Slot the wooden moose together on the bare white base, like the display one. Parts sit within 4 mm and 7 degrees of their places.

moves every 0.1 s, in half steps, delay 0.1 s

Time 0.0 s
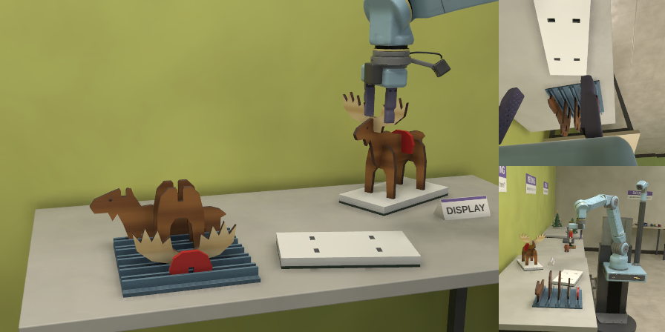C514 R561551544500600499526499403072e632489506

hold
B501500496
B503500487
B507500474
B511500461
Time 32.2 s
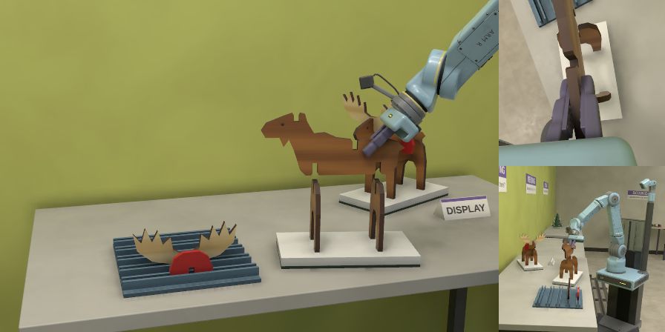C514 R553568558430571498498500600008e625483505

R502530496500500502500
R500528498
R500530500
R500530500
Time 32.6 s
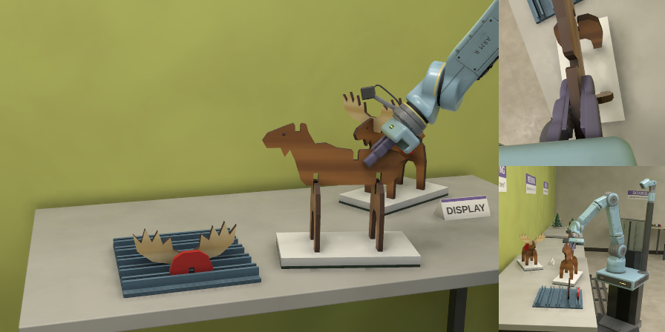C514 R553573557429571498498500600008e623484506

R500532500
R502530500
R502528500
R500524500
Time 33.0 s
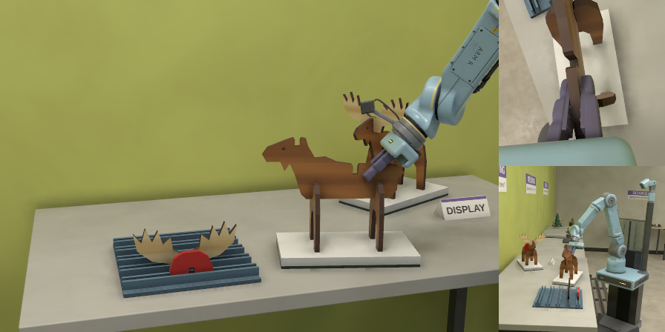C514 R553580557429571498498500600008e619485510

R500516500
hold
hold
hold
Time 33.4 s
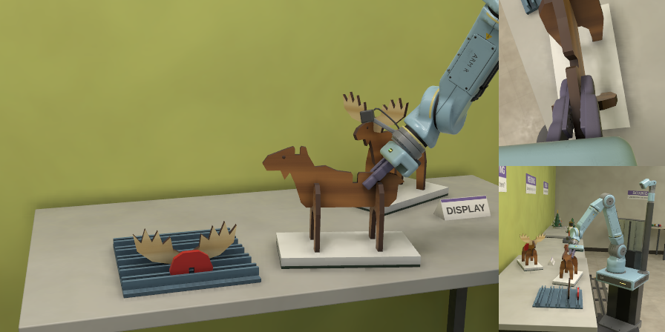C514 R554584557429571498498500600008e617487511

R500500498500500500514
hold
hold
hold
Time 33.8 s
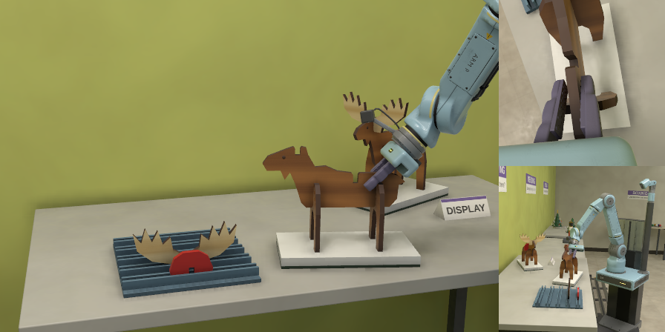C514 R554584557429571498498500600022e617486511

hold
hold
R512480505
R521460508
R524442504
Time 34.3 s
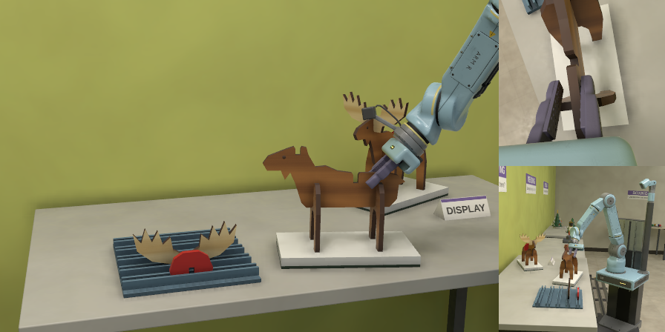C514 R555581557429571498498500600022e618486511

R510436497500498498500
R473440482500496496500
R434456471500494496500
R407480461500492494500
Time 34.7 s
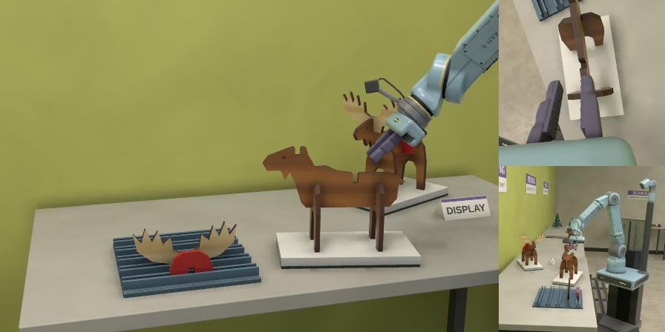C514 R553568555430572497496500600022e626483504

R401502458500492494500
R399516458500492494500
R401522458500492494500
R401526458500490494500
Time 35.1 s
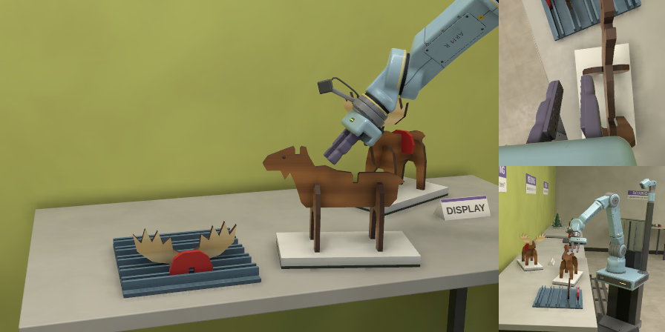C514 R532569547434575493489500599022e617485504

R399528458502490494500
R399526458502492496500
R401526456502492496500
R403530458500492494500
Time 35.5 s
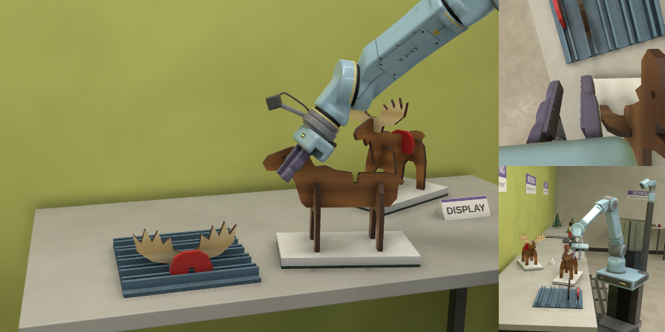C514 R510575537438578489483500598022e601491504

R409538461500492494500
R418550466502492496500
R428562470502494498500
R440572475502494498500
